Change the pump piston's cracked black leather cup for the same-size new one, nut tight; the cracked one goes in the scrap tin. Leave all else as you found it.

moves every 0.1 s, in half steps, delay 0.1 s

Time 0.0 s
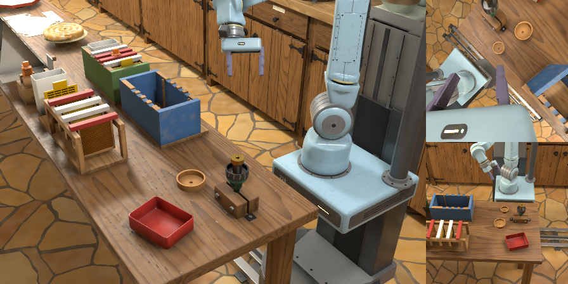C531 R513640564501580440400502501072e590578583

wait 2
R501500498 B500499500
R503500497 B500498500
R504500495 B500497500
R504500493 B500496500
R505500491 B500495500
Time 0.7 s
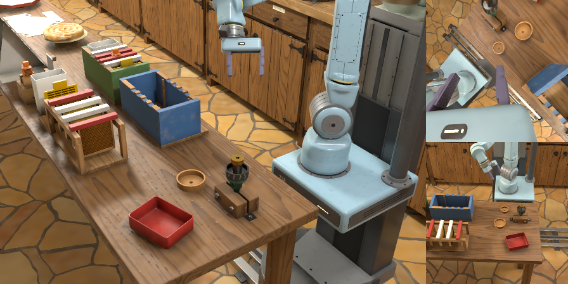C531 R513640564501580440400502501072e591579584

R507500492 B500494500
R508500488 B500493500
R508500486 B500493500
R508500486 B500492500
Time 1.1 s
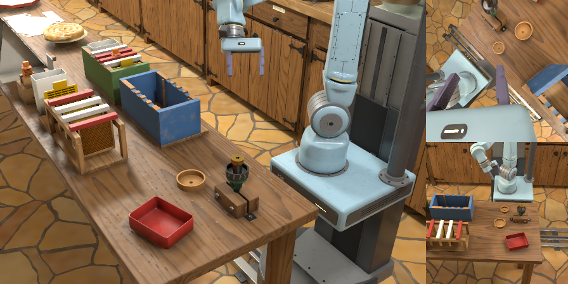C531 R513640564501580440400502501072e591579585

R511500484 B500491500
R511500484 B500490500
R511500483 B500489500
R512500481 B500488500
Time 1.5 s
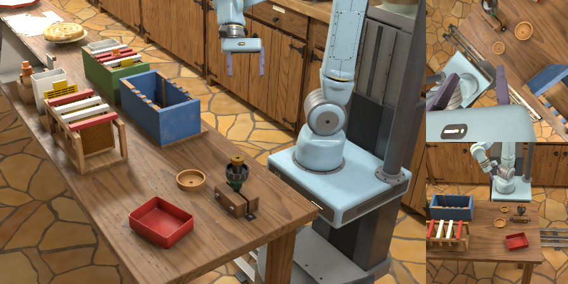C531 R513640563501580440400502501072e591579588

R513500479 B500488500
R515498477 B500487500
R515498477 B500486500
R515500477 B500486500
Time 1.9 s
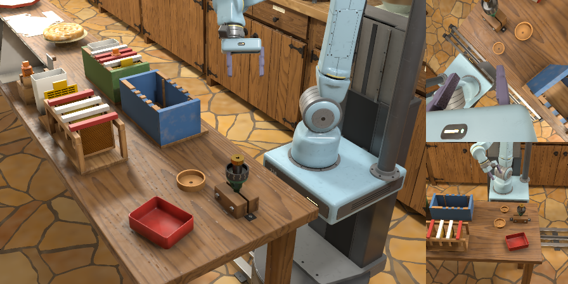C531 R513640563501580440400502501072e591579592

R516502475 B500485500
R518500476 B500485501
R516498475 B500485501
R519500472 B500484500
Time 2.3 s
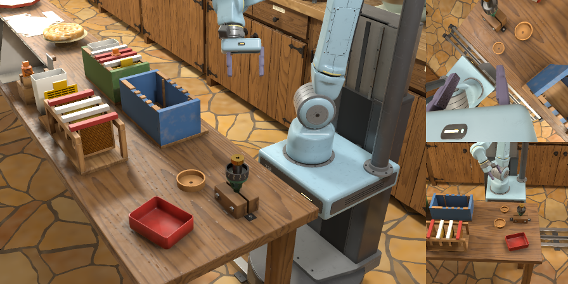C531 R513640564501580440400502501072e591579597

R519500472 B500483500
R518500474 B500483500
R519500470 B500483500
R519500470 B500483500
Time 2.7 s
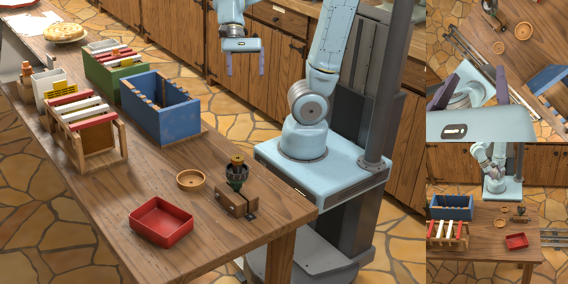C531 R513640563501580441400502501072e591580603

R517500472 B500483500
R519500472 B500483500
R519500470 B500483500
R519500470 B500483500
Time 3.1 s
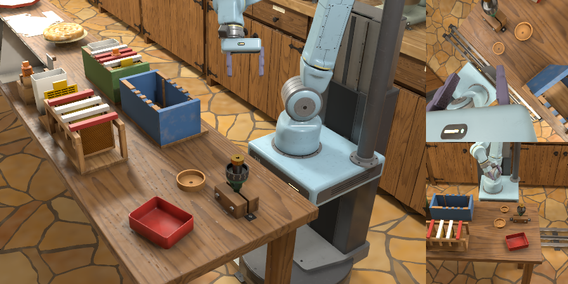C531 R513640563501580440400502501072e590581609

R519498470 B500482500
R518498474 B500483500
R518500474 B500483500
R519500472 B500484500
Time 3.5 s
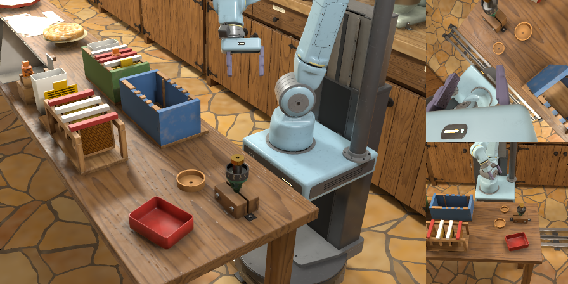C531 R513640563501580441400502501072e589581615

R516500473 B500484500
R517500472 B500484501
R516500473 B500484501
R518500476 B500484500
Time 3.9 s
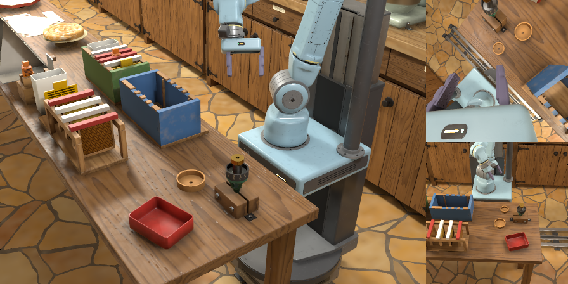C531 R513640563501580440400502501072e587582621

R518500476 B500485500
R516500475 B500486500
R515500477 B499487500
R514500479 B499487500
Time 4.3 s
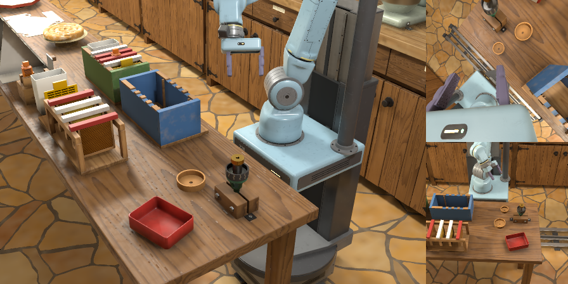C531 R513640563501580440400502501072e585582626

R514498479 B501487500
R510500480 B501488500
R511500483 B499490500
R513500485 B499490500
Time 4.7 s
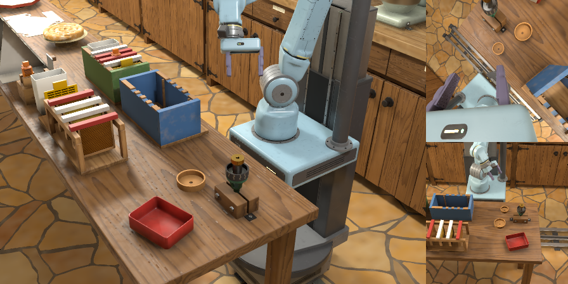C531 R513640563501580440400502501072e583583630

R509500484 B500491500
R508500486 B500491500
R508500488 B500493500
R507500490 B500493500
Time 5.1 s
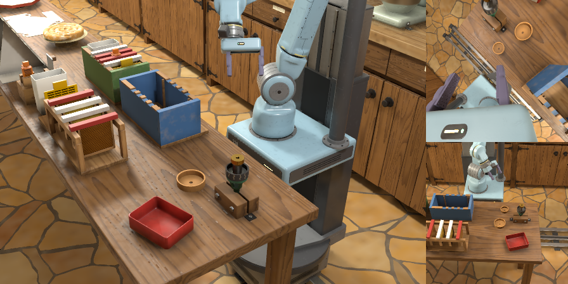C531 R514640564501580440400502501072e582583633

R505500489 B500494500
R506498493 B500495500
R504500493e506502493 B500497500
R504500495 B500497500
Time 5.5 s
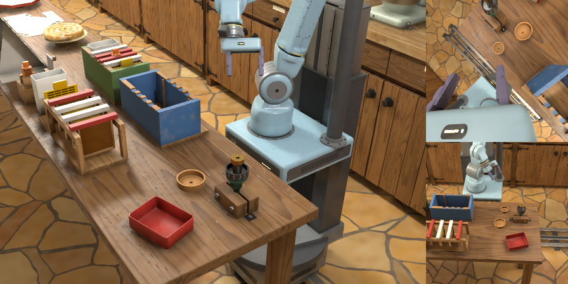C531 R513640564501580440400502501072e581583635

hold
R500500500
hold
hold
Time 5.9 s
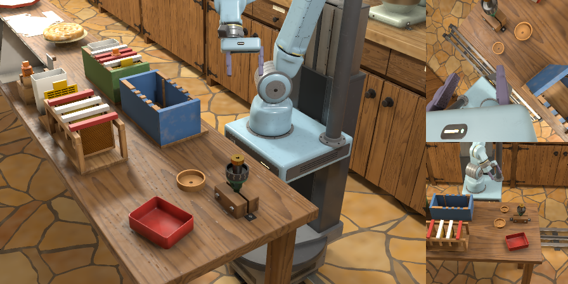C531 R513640564501580440400502501072e581583635

hold
hold
R501506490510490501470
R501512482518480501500
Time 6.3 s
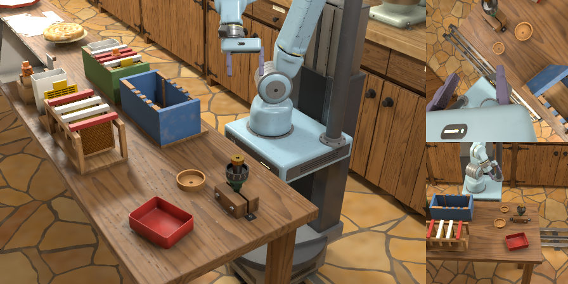C531 R514640563502581441400502500072e581583635

R499516475525476501500
R500516473528474504500
R499516468531470507500
R499516468531468507500
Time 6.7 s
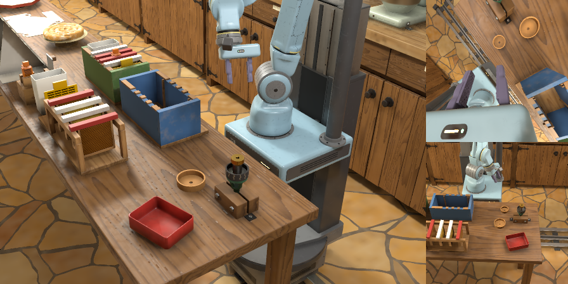C531 R514644558509591459402501481042e569580633

R500518465531468509500
R497522460530470511500
R496524451528470512500
R494526442523472513500
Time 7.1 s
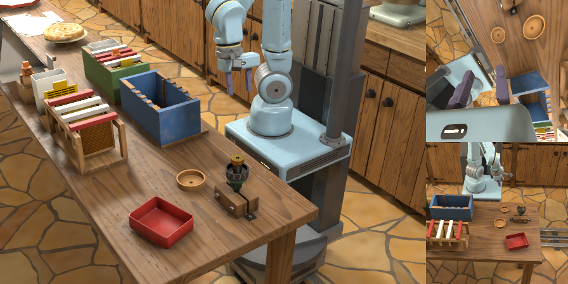C531 R514648549509598483409501459042e547579630

R495530432519476512500
R494534421517480511500
R493540410514486510500
R496540407507492506500
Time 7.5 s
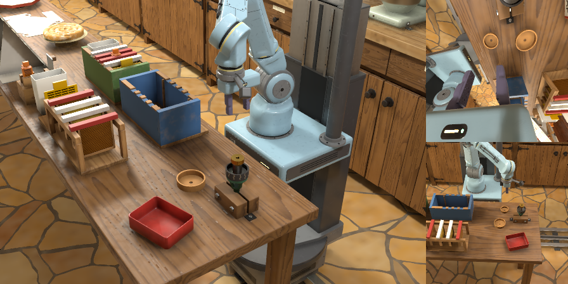C531 R512654534502600498417501444042e520586617

R497538405501496502500
R494538408499498502500
R495534417
R496526436
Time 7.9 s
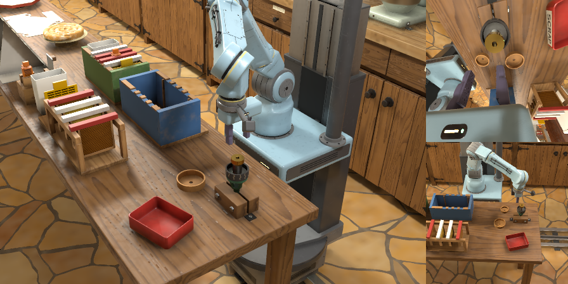C531 R512663514500600501418501442042e510597596

R497514462
R496506484
R499500498
hold
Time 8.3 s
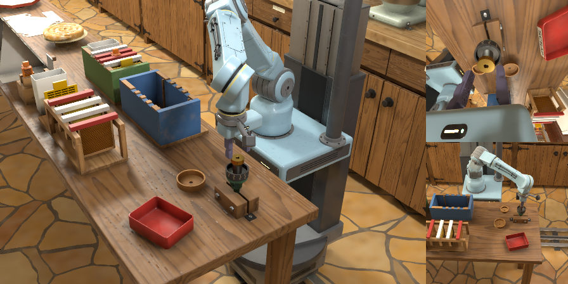C531 R512666506500600500418500442042e509603587

hold
hold
R500514500
R502528501
R504532501
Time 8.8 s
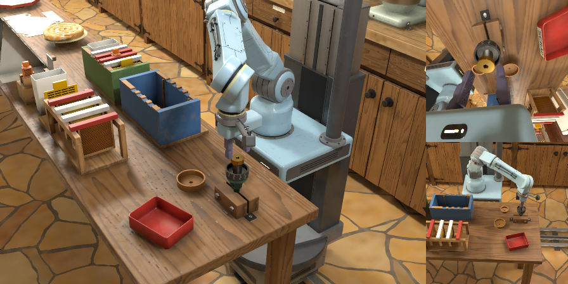C531 R512667506500600500418500442042e509603587

R505522504500500500460
R505512504500500500460
R503504503500500500460
R502500501500500500467
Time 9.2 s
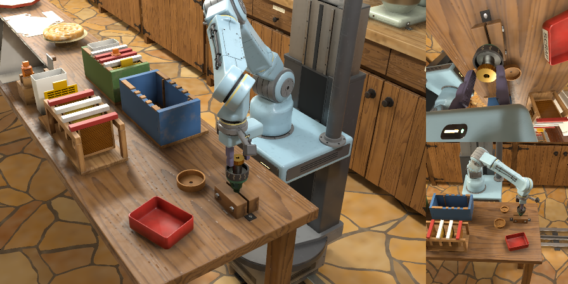C531 R513672507500600500418500442033e508604587

hold
hold
hold
hold
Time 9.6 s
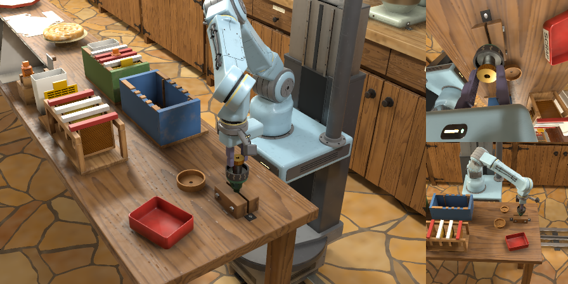C531 R513672507500600500418500442031e508604587

R502500499500480500500
R504500495500456500500
R508500494500428500500
R511500493500406500500e483514493
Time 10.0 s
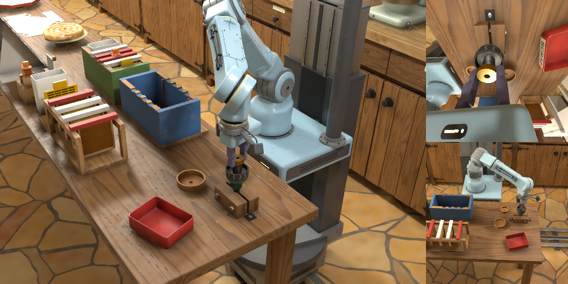C531 R513672506500600500433500426031e508604586

R514500496500394500500e481516494
R515500498500392500500e482514497
R516500501501394498500
R515500505501392498500
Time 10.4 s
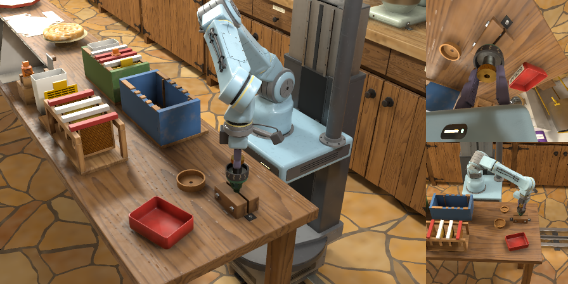C531 R516672505500600500505500400031e504607585

R515500506501390498500
R512498510501392498500e482508505
R511498512501394498500e477510508
R508500515501394498500e474514509
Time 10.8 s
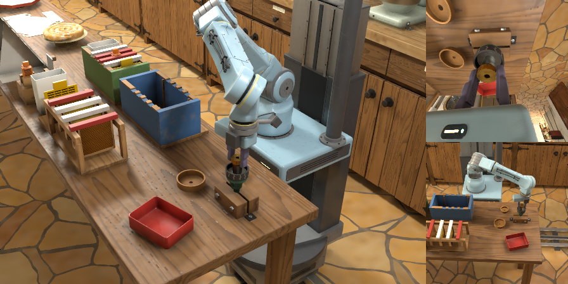C531 R519672506500600500576500435031e502609585

R506498516501394498500e472514509
R501498517501394498500e476510512
R499498516499396498500e480506513
R495498515499398498500e480508513
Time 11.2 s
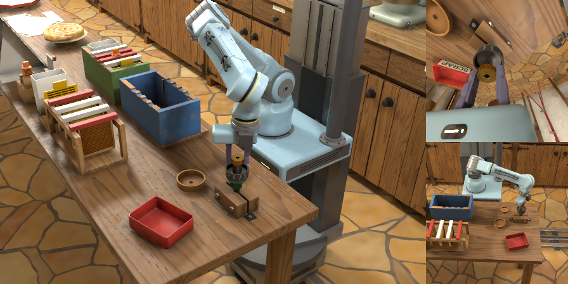C531 R520672509500600500600500508031e497611587

R494498515501396498500e480508511
R490498514500398500500e481508509
R488498511500400500500e483508509
R487498509500402500500e485508508
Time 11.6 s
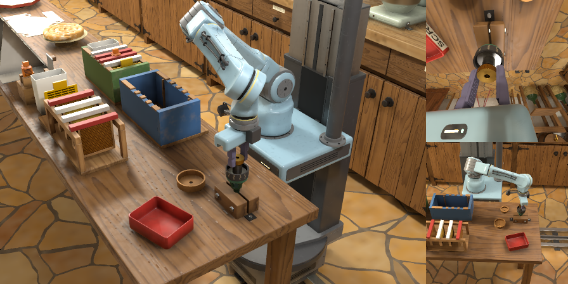C531 R519672512500600500566500575031e493613589

R486498506501402498500e486510506
R484498504501402498500e486510504
R485498502500404500500e487510502
R486498498500404500500e489510501
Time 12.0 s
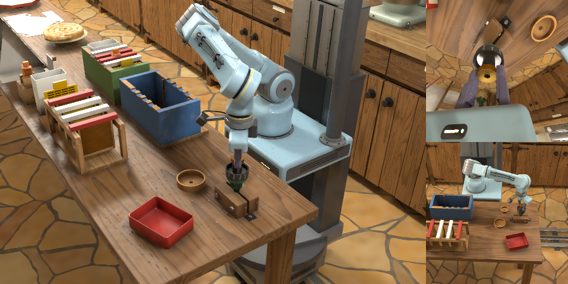C531 R516672513500600500498500600031e490615590

R487498496500404500500e490510499
R487498494501404498500e493510496
R488498492501406498500e495510494
R492500491500420500500e497508495
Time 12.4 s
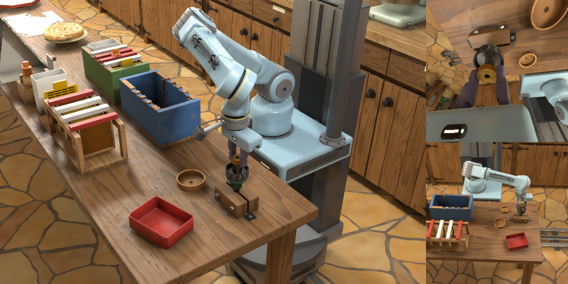C531 R514672512500600500433500574031e487617590

R494500492498436499511e497506495
R495500496498460499500e496504499
R494500500500484500500
R497500503500510500500
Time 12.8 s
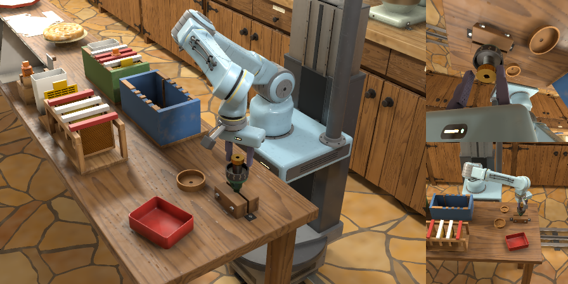C531 R512672511500600500409500542042e487619589

R500500506500532500500
R506500508500558500500e516476509
R510500509500582500500e544448513
R512498510502596501500e571428515
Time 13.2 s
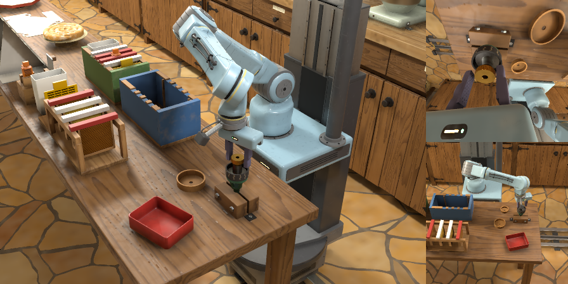C531 R512672512500600500426500568042e488617590

R514498508502600501500e588426512
R515500505499602502500e579444507
R516498503498604501500e555466504
R515498500500602500500
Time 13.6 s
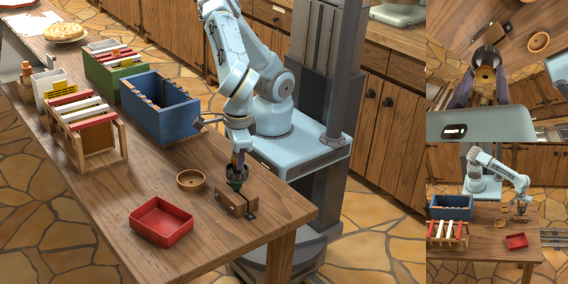C531 R516672514500600500493500600042e504603592

R514500496500604500500
R517500492499602502500
R514500489499604502500
R512500487500604500500
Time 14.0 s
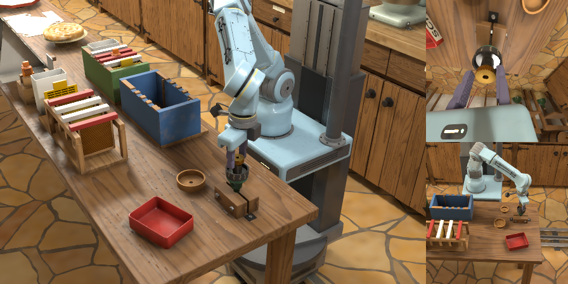C531 R519671513500600500565500576042e512599592

R508500486502606501500
R505500485502608501500
R503500482500608500500e518502482
R499500483500610500500
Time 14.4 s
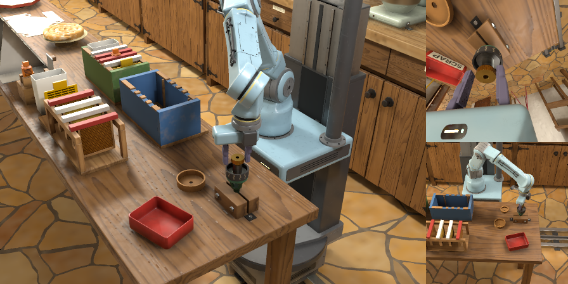C531 R520671509500600500600500507042e518598588

R494502484500610500500
R492502483501614502500
R487500486501612502500
R486500490500612500500
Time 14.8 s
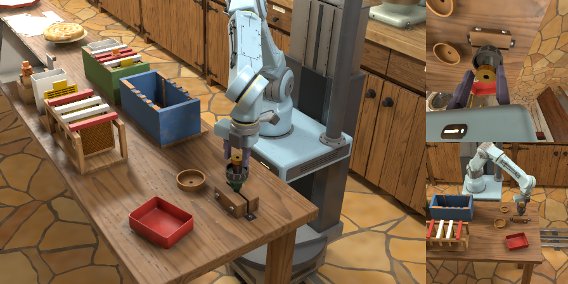C531 R519672506500600500572500431042e522599585

R483500493500614500500
R485500495500612500500
R482500499500612500500e512500495
R482498505499612502500e511498499
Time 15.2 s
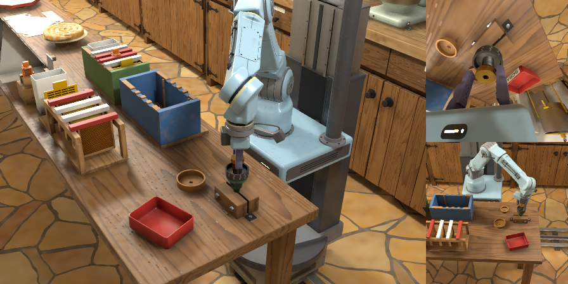C531 R516672504500600500496500400042e527599582

R483500508501614502500
R489500509500600500500
R493500510500574500500
R497500510500546500460
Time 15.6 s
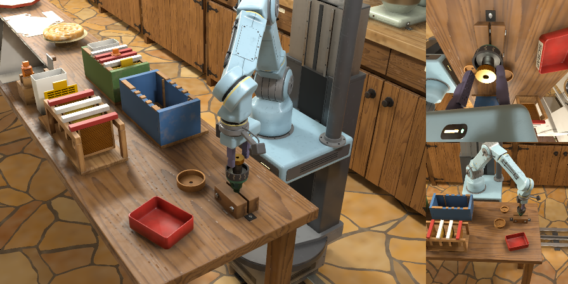C531 R513672506500600500427500431042e530599582

R501500502500520500460
R502500501500504500461
hold
R500500500
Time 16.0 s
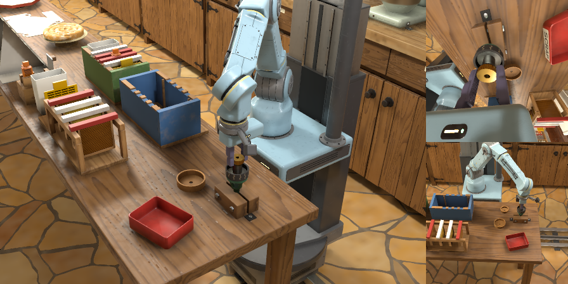C531 R513672507500600500418500442031e531598583

hold
hold
hold
R502500499500480500500
R504500495500456500500
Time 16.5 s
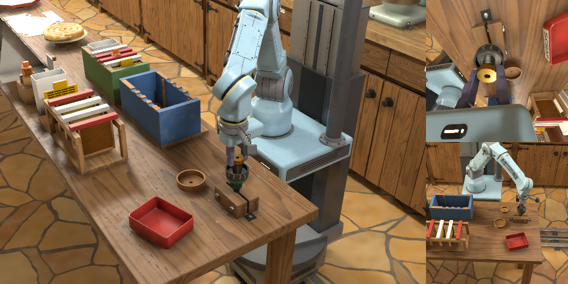C531 R513672507500600500420500441030e531598583

R508500494500426500500
R511500493500402500500
R514500496501390498500
R515500498501386498500
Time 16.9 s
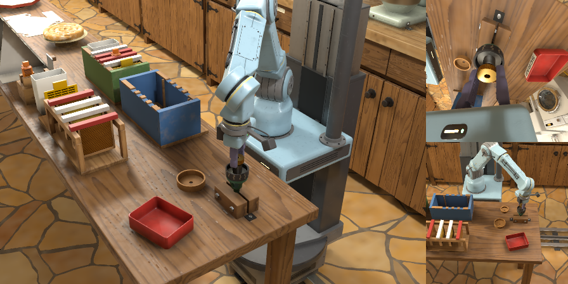C531 R515671505500600500467500406030e529599582

R516500501501386498500
R515500505501388498500
R514500508501386498500e474500511
R511500512501388498500
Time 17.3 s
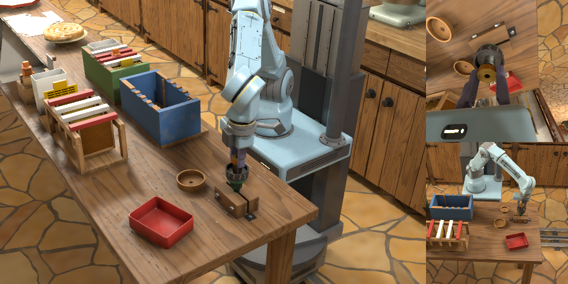C531 R518671506500600500549500413030e525599583

R509500513501390498500
R506500514500392500500
R504500516501394498500
R501500517501394498500
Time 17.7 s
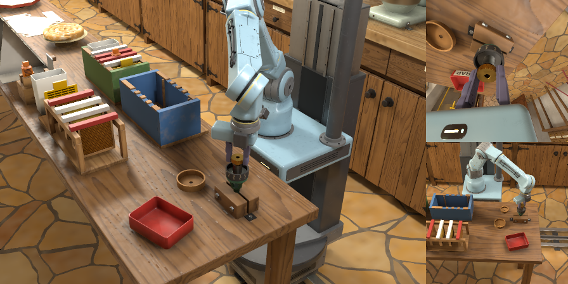C531 R520671508500600500597500477030e520599586

R497500516501392498500
R495500517501392498500
R492500514501392498500e468504516
R490500514501396498500e464508515
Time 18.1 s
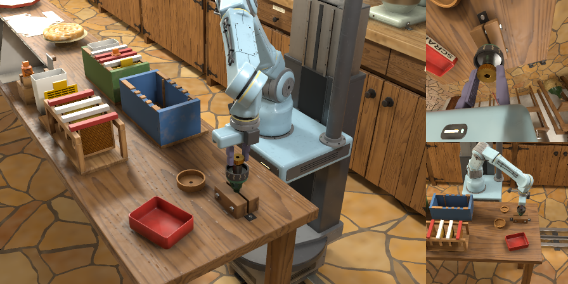C531 R519671511500600500584500554030e516599589

R486500511501396498500
R485500508501398498500
R486500506501396498500
R485500502500396500500
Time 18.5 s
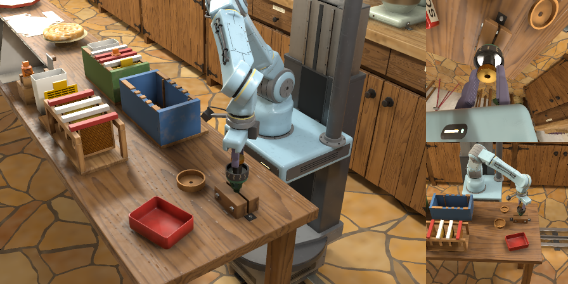C531 R517671513500600500521500598030e509600591

R485500500500398500500
R486500498501396498500e461524499
R487500494501394498500e435546493
R490500493501396498500e422566489
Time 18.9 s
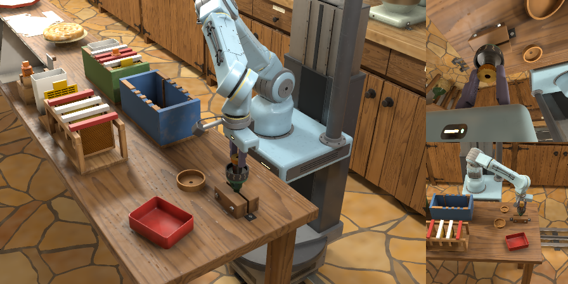C531 R514671512500600500446500584030e503604592

R492500493501416498500e439558488
R495500494499442498512e469532493
R494500498498468499500
R493500502500492500500
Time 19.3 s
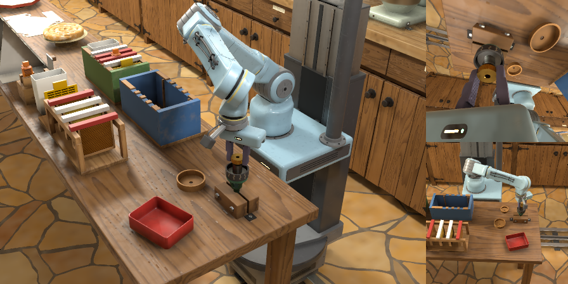C531 R513671511500600500410500543030e491614589

R494500507500518500500
R497500510500540500500
R507500511500568500500e530466511
R514502510502592501500e566440511
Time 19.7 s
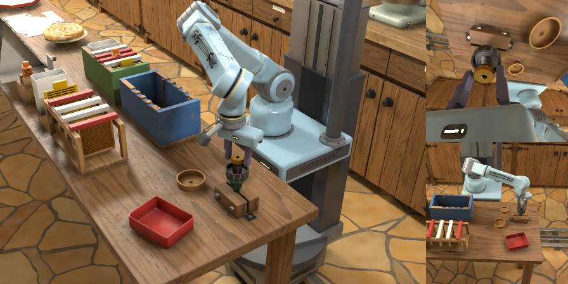C531 R512671512500600500419500559042e491614591

R516498509500604500500e579436509
R515498506500602500500e558458507
R513498504500600500500e537476503
R515500500500602500500e530484498
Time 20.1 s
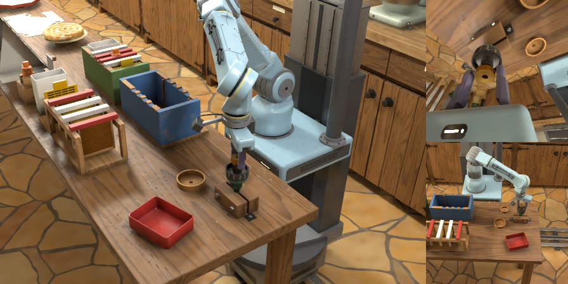C531 R515671514500600501482500598042e504603592

R518500497499602502500e528486496
R516500494499602502500
R515500492500602500500
R512500489500606500500
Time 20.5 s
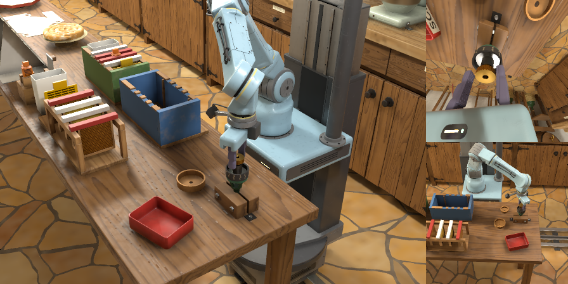C531 R518671513500600500555500584042e510599592

R510500486502608501500
R506500485502608501500
R505500483499608502500
R501500482499610502500
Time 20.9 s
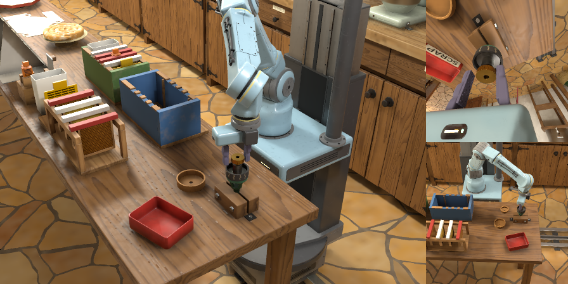C531 R520671510500600500598500520042e517598589

R499500483500612500500e518504482
R492500483502610501500e513506483
R490500485502612501500e517506484
R489500488500612500500e519504487
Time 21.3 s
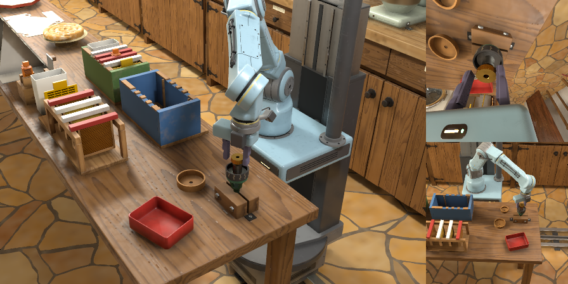C531 R519671506500600500580500440042e521599585

R484500491499612502500e517502491
R483500493499614502500
R484500497500612500500
R481500501500612500500
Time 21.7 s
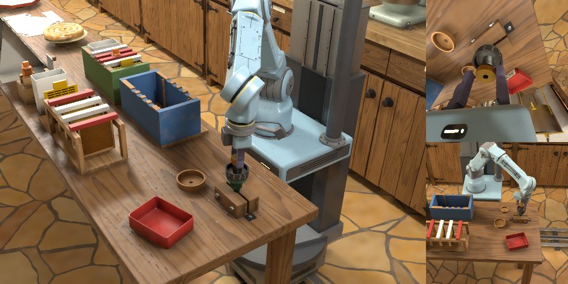C531 R516671504500600500509500400042e525599583

R482500505500614500500
R485502508500612500500
R490500512500590500500
R497500512500564500460
